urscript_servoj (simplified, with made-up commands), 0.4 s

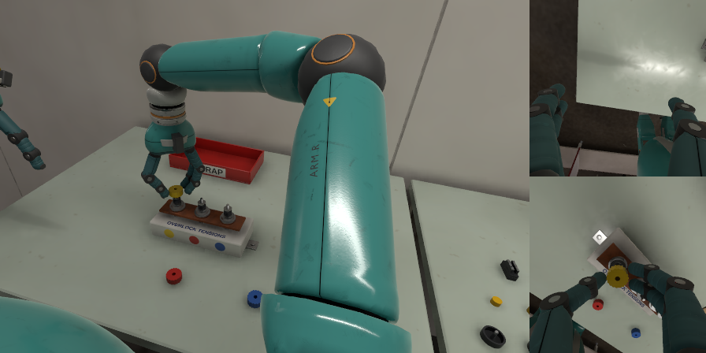R joints 148 38 -102 83 123 -78 116, 509 31 107, 0 1 -100, 67 -74 -1, 27, tips 0 -23 146, 12 21 147, -12 22 146. L joints 151 98 -96 113 -64 100 -44, 430 318 181, 0 0 -100, 0 -100 0, 126, tips 0 75 145, 12 -74 147, -12 -74 147. Torso joints 342. Base. Camera 23 -199 482, 83 9 -55, 15 -99 6
right: servoj([2.5889, 0.6564, -1.7830, 1.4529, 2.1481, -1.3563, 2.0289])
right: rq_move(199)
right: set_thumb([0.000, -0.023, 0.146])
right: set_index([0.012, 0.021, 0.147])
right: set_middle([-0.012, 0.022, 0.146])
left: servoj([2.6280, 1.7051, -1.6808, 1.9693, -1.1149, 1.7481, -0.7626])
left: rq_move(0)
left: set_thumb([0.000, 0.075, 0.145])
left: set_index([0.012, -0.074, 0.147])
left: set_middle([-0.012, -0.074, 0.147])
set_torso([0.342])
set_base([0.000, 0.000, 0.0000])

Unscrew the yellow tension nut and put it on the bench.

right: servoj([2.6508, 0.6399, -1.8800, 1.4546, 2.2212, -1.2980, 2.6329])
right: set_middle([-0.012, 0.021, 0.146])
left: servoj([2.6269, 1.7051, -1.6815, 1.9700, -1.1155, 1.7469, -0.7628])
